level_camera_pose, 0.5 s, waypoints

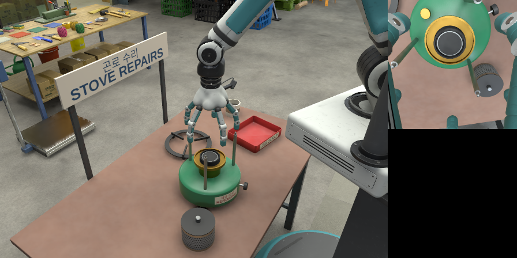R 43 556 820, 0 100 0, -20 0 -98, 149, tips 0 -82 146, 78 -25 146, 48 66 147, -48 67 147, -78 -25 147. Base. Camera 1476, -1 56 83, 100 2 0
R511639455500600500480500402149t500500500i500500500m500500500r500500500l500500500 B500500500

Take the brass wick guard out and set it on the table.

R511643457500600500480500402149
